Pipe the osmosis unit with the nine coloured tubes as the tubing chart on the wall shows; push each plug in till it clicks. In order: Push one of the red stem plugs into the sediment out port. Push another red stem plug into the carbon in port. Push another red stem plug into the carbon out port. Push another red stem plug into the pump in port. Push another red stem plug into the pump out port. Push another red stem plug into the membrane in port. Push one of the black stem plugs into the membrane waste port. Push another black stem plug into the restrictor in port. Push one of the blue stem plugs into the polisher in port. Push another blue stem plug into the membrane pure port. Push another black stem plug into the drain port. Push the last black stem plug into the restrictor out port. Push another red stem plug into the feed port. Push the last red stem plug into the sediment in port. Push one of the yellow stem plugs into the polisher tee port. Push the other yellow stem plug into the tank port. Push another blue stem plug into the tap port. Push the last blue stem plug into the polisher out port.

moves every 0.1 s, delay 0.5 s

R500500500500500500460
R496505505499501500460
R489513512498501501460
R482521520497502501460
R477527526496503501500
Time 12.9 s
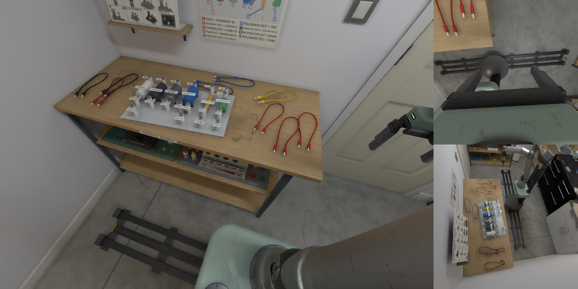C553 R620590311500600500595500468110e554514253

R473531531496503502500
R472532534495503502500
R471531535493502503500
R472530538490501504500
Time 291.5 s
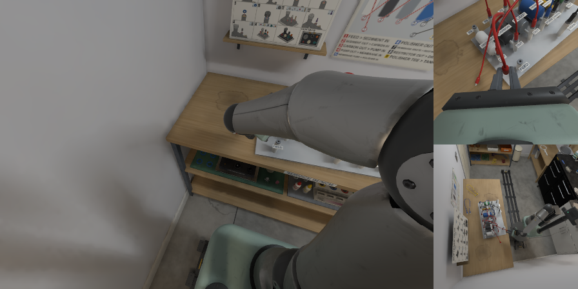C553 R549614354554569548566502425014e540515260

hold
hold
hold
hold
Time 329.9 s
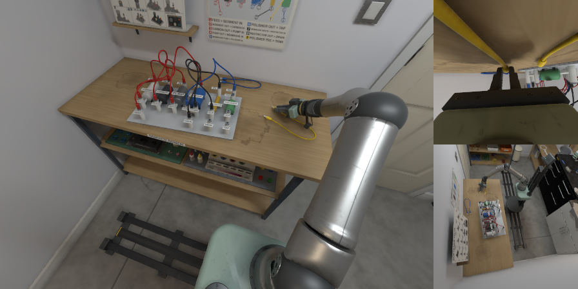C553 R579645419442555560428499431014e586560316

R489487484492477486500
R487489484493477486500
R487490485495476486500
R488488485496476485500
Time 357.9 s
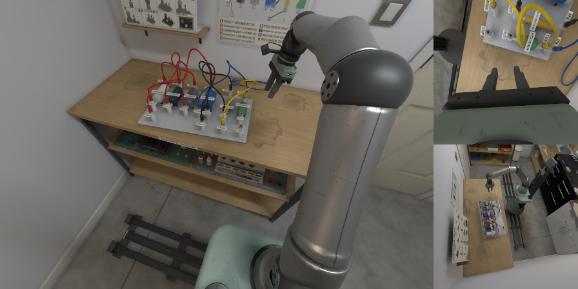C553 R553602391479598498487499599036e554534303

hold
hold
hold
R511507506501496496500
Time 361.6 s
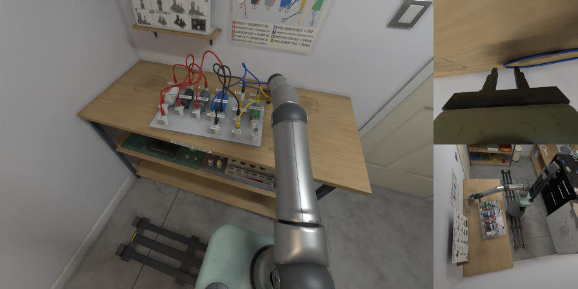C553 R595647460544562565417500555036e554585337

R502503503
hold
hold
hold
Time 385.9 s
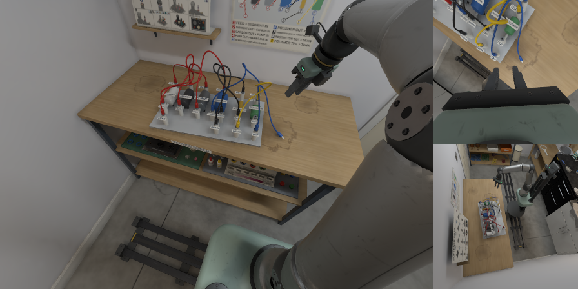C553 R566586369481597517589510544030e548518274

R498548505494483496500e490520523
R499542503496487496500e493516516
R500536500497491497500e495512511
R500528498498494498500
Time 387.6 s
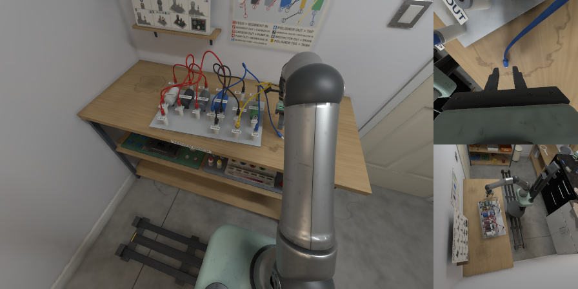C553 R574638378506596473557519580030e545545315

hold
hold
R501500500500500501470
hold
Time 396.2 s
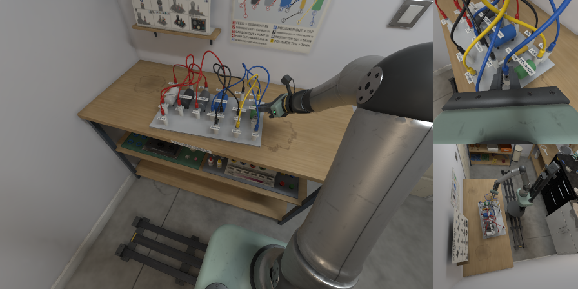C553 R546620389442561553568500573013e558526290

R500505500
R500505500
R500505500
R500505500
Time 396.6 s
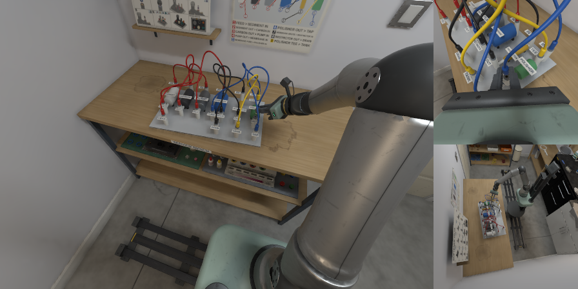C553 R546622389441560554568500573013e559527292

R500505500
R500506500
R500505500
R500505500
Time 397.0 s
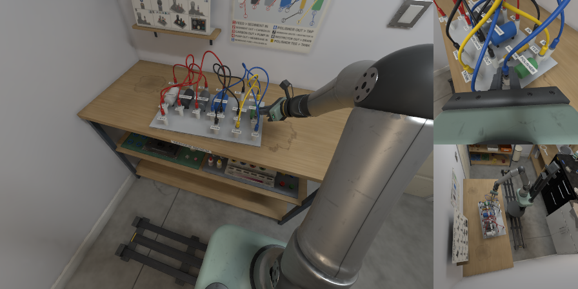C553 R546624389441560554568500574013e559528293

R500506501
R500507501e498503505
R500507501e498503505
R500507501e500503504
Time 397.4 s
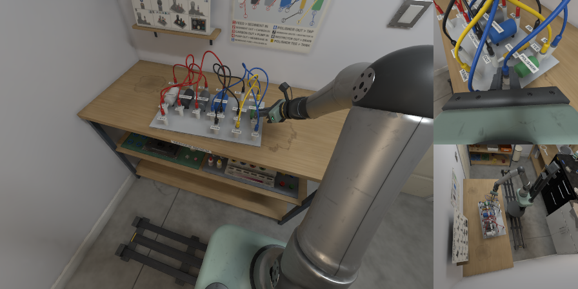C553 R545626389441560554568500574013e560529294

R500509501e501503504
R500510501e500504505
R500511501
R500509501
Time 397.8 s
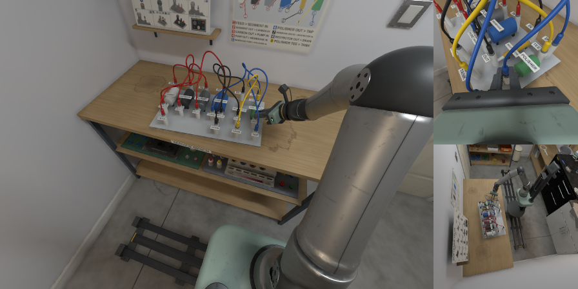C553 R545628389441560554568500574013e560529296

hold
R500508501
R500505501
R500503501
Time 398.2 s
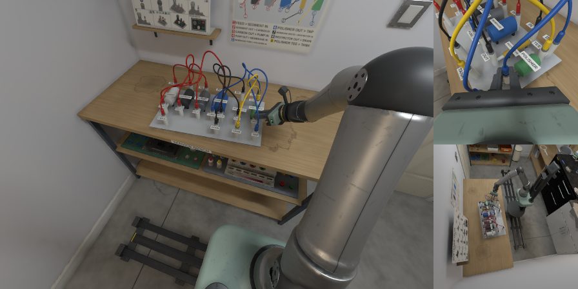C553 R545629389441559554568500574013e560530297

R500501500
R500500500
hold
hold
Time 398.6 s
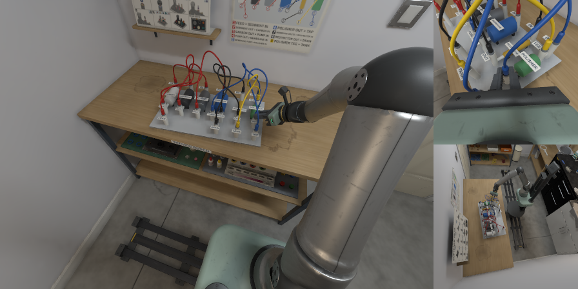C553 R545629389440559555568500574013e560530297

R500500500500500500514
hold
hold
hold
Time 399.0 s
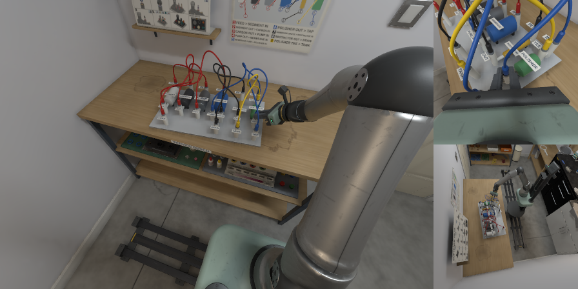C553 R545629389441560554568500573013e560530296

R504495497500500500503
R511487490
R519478483
R525471477
R528468474
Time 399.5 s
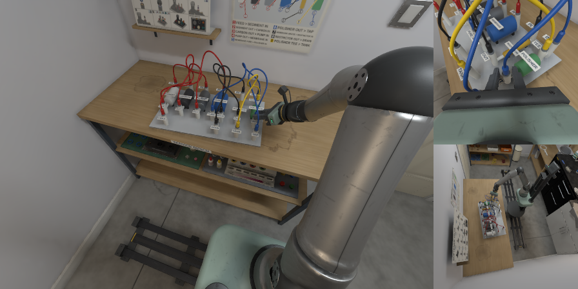C553 R545629389441560554568500573027e560530296

R528469474
R525473477499500500540
R521477480499500500540
R517483485500499500532
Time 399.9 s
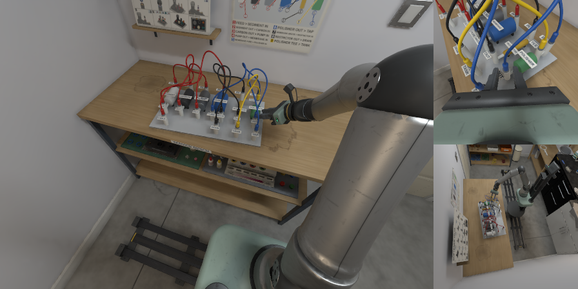C553 R550623385441560554568500573030e560527291

R512489490
R507494495
hold
R500500500
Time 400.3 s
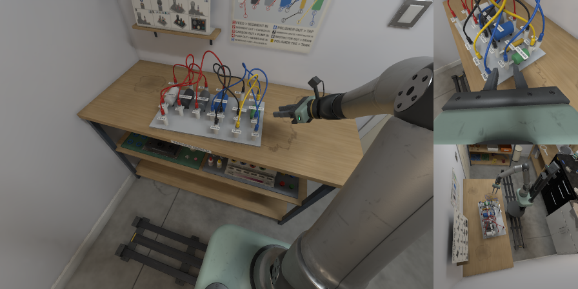C553 R562610374442560554568500573048e560521279

hold
hold
hold
hold
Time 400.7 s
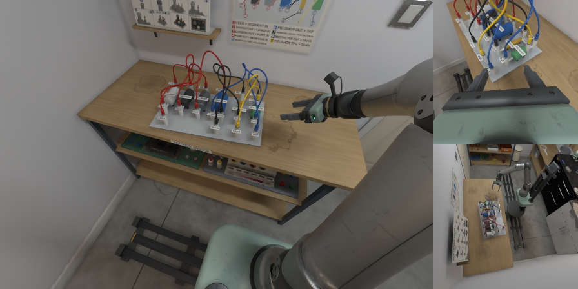C553 R568605369441560554568500574080e560519274

hold
hold
hold
hold
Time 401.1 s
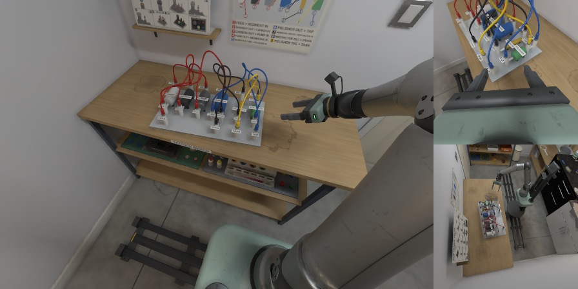C553 R568604369441560554568500574080e560519274

hold
hold
hold
hold
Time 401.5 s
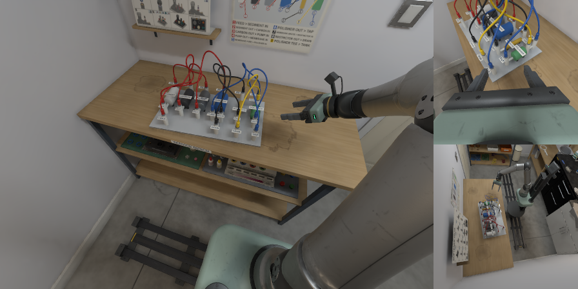C553 R568604369441560554568500574080e560519274

done
